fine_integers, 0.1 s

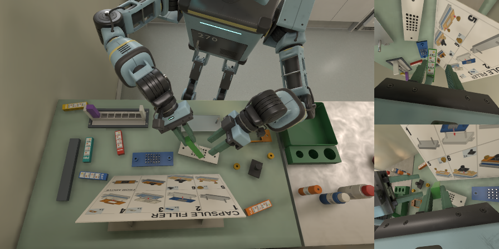R 640 31 210, 31 66 -68, 54 -72 -44, 19. L 628 108 205, 49 -49 -72, 87 24 43, 46. Base. Camera 849 62 799, -40 -8 -91, -32 94 6
63956,3117,20971,-23563,-5734,-6637,1915,62838,10849,20501,15778,17702,-585,4614,0,0,0

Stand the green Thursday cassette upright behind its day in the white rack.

62676,-1189,21452,-23801,-8675,-6483,1425,62984,12977,20674,18085,15621,561,4613,0,-25,-1
